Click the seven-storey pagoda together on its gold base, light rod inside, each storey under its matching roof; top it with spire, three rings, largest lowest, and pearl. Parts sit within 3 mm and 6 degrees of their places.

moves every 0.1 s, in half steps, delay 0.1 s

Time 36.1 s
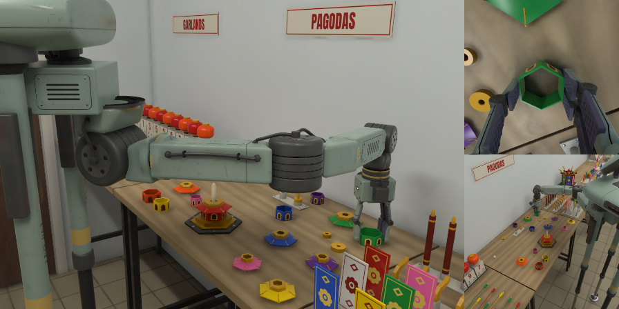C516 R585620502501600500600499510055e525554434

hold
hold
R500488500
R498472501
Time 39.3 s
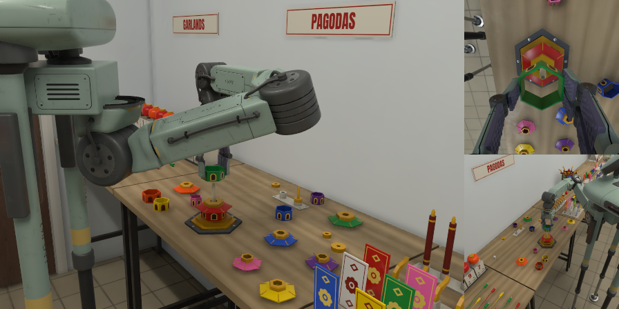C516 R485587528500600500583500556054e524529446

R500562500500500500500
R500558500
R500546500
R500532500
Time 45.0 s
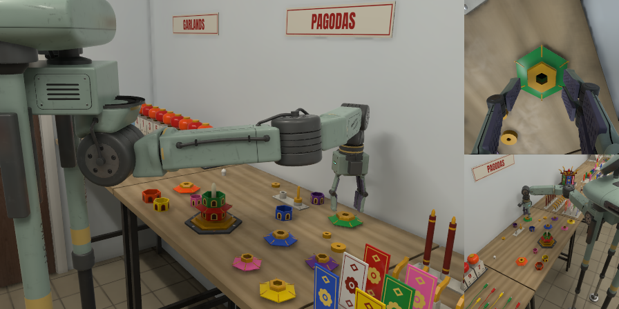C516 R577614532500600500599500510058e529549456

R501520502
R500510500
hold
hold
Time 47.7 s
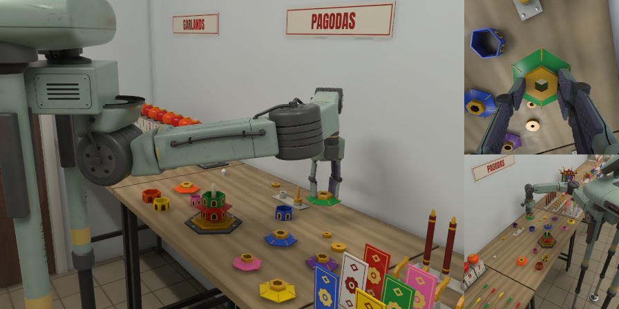C516 R558601531501600500598499521044e527543447

R401470499499486503500
R398470498499486503500
R396470499499486503500
R396470499499484503500
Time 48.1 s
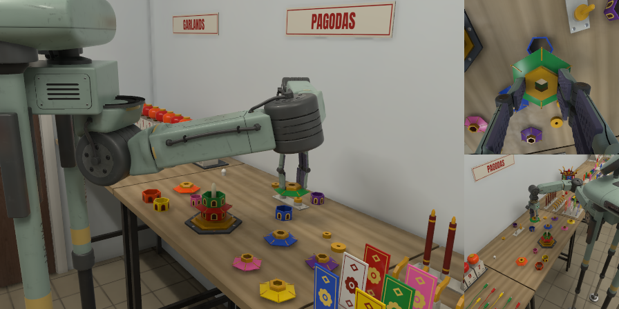C516 R532594530501600500594499533044e524536440

R401470499499484503500
R399468499501486502500
R401470499501486502500
R398472498499484503500
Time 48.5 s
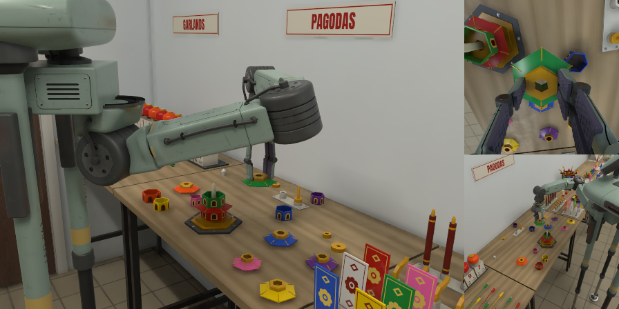C516 R513588530501600500591499542044e523532440

R399476499499484503500
R403486499499486503500
R414496498499488503500
R437502500501492502500
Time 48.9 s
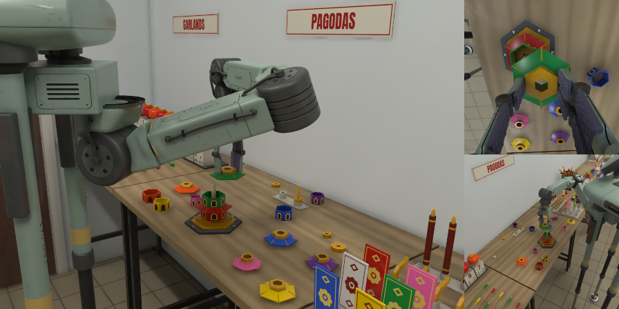C516 R490584529501600499585500553044e522527445

R462504501501494502500
R483502502
hold
hold
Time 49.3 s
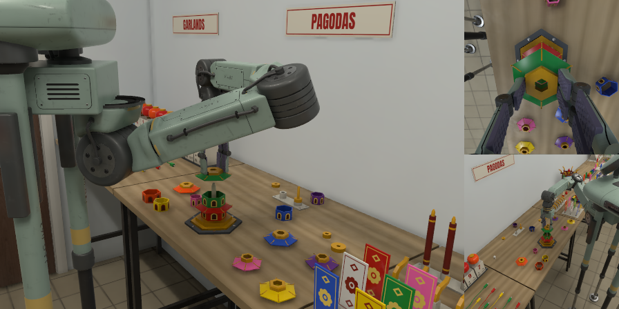C516 R485585529500600500583500555044e522526446

R500500500
R500502500
R500508500
R500518500
R500528500
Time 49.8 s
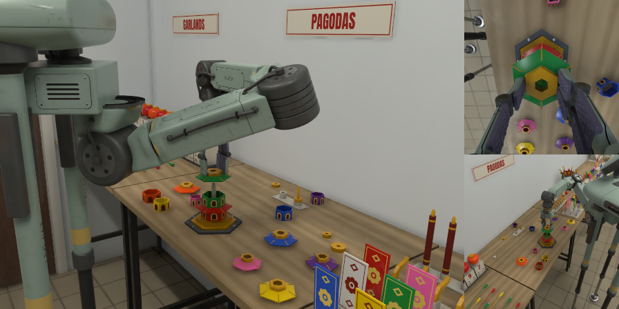C516 R485586529500600500583500555044e523527446

R500534500
R500536500e508522503
R502536499
R500528500
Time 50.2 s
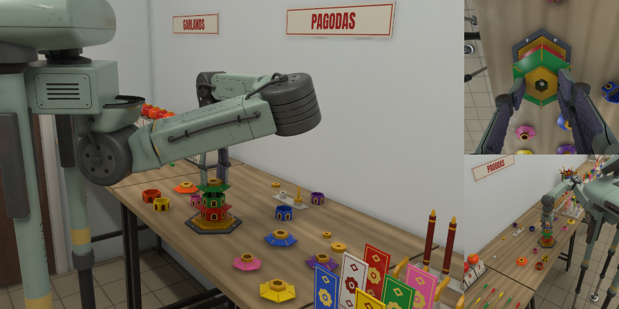C516 R485593529500600500583500555044e524530447

R500522500
R500520500
R500520500
R500524500
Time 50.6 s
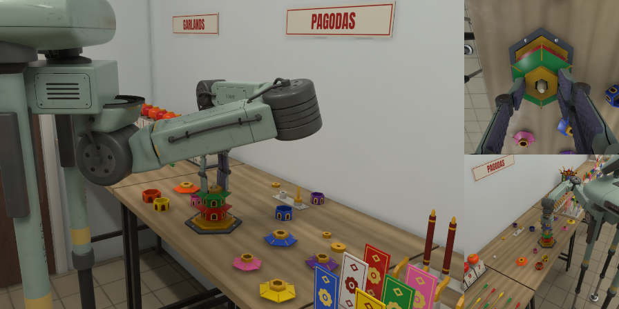C516 R485598529500600500583500555044e525533447

R502530499500498500500
R502530499
hold
hold
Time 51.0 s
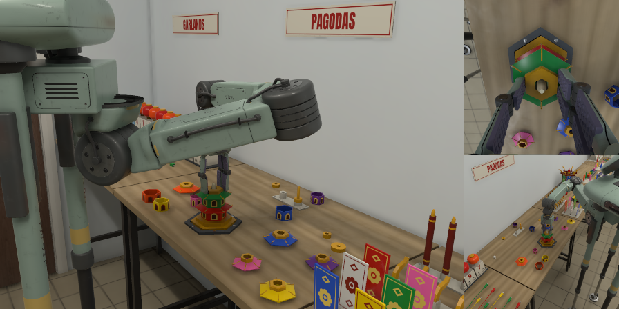C516 R485598529501600501583499555044e525533447

R500518500
R500508500
R500502500
R500498500498500501511
hold
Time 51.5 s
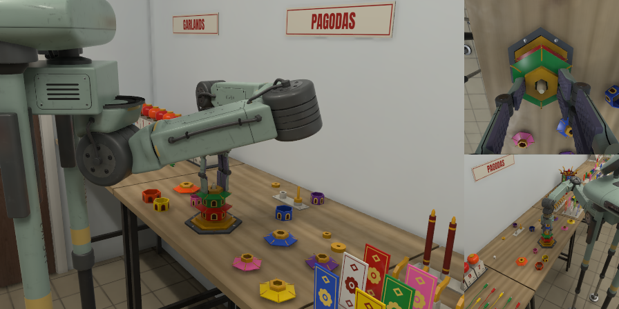C516 R485598529500600501583499555044e525533447

hold
hold
R500498500
R500488500
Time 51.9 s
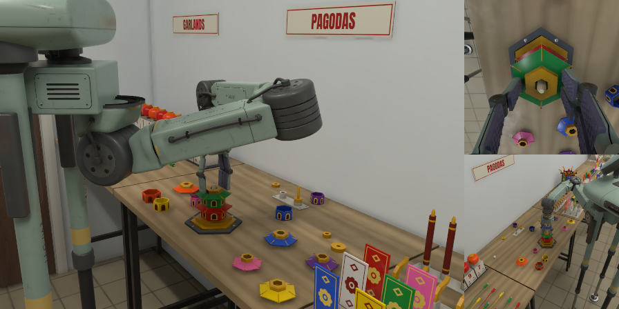C516 R485598529500600500583500555055e525532447

R498476501500500500509
R497466504
R491462509
R471482526
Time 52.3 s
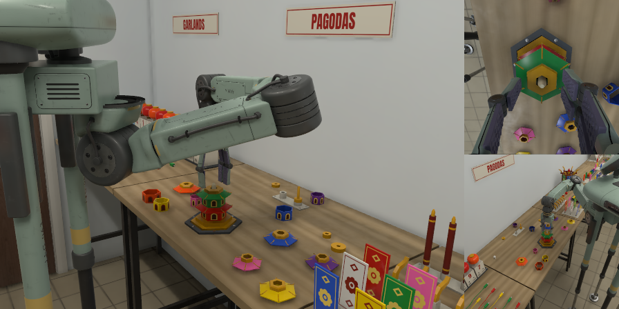C516 R485592529500600500583500555062e524529448

R452504542498502501500
R436522555
R428528561501502502500
R424530563501504502500
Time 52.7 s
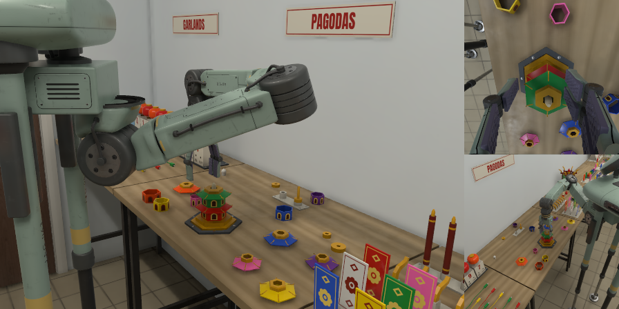C516 R475593537500600499584501555064e524527462

R425530565500504500500
R423532566
R424530563503502501500
R425530565503504501500
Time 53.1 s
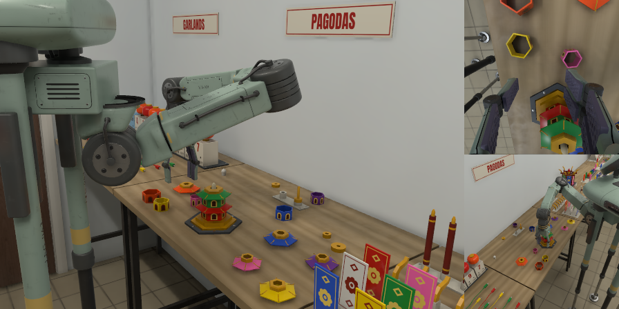C516 R458599551500600498585501553064e520526486

R427530564
R430530560
R437526552503502501500
R455518536
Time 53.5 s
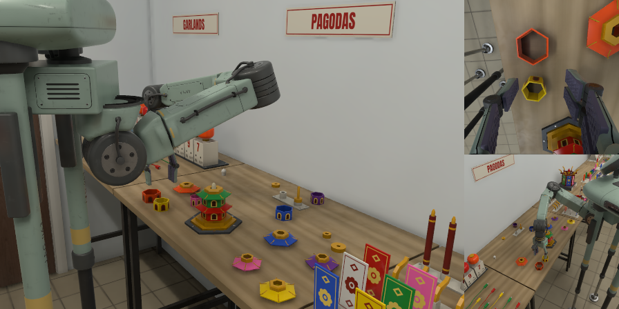C516 R442606564500600499586501551064e510529508

R477510521500502500500
R489504510
hold
R500500500
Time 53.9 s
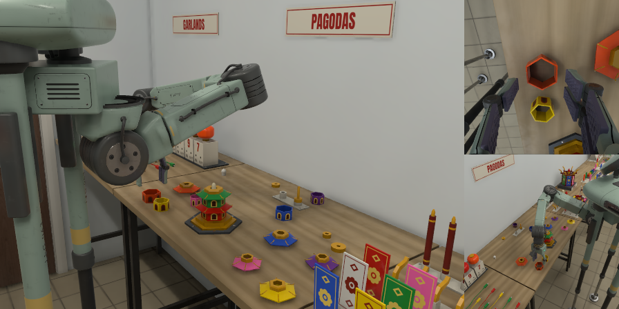C516 R435608570500600499587501550064e505530516

hold
R500502500
R501512502503498501500
R499526503503496501500
R499540503502496499500
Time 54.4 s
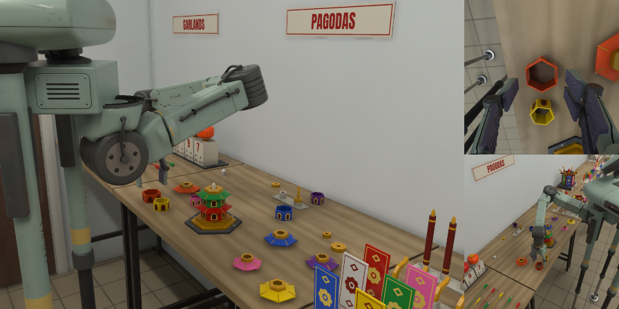C516 R435610570499600500586501551064e505531516

R499546503502496499500
R498538501
R500522500
R502510499
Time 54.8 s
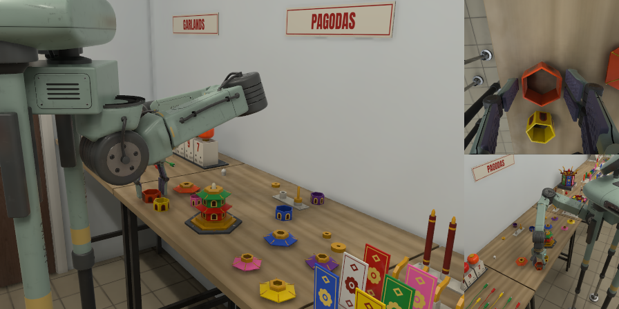C516 R435619571500600500585500553064e505535517

hold
R500500500
R500500500500500500460
R500500500500500500460
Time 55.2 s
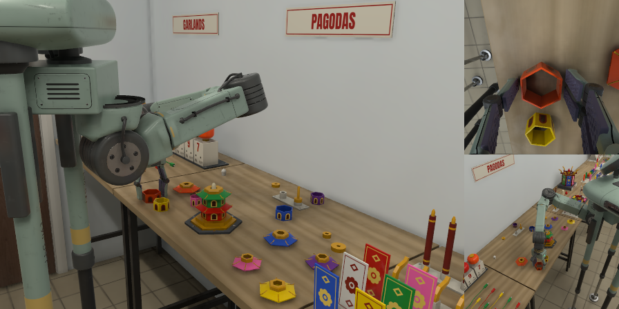C516 R435620570500600501585500553064e505536518

R500500500500500500460
R500500500500500500460
R500500500500500500460
R500500500500500500490
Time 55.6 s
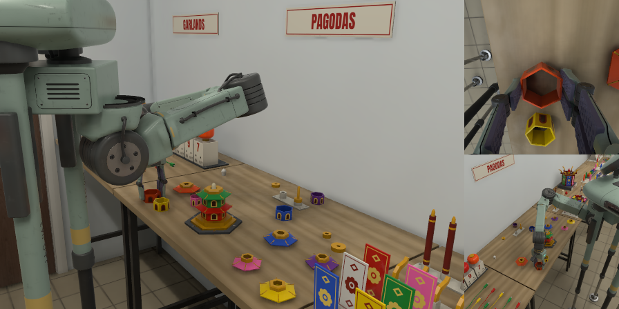C516 R435620570500600501585500553050e505536518

R500500500500500500490
R500500500500500500490
hold
hold
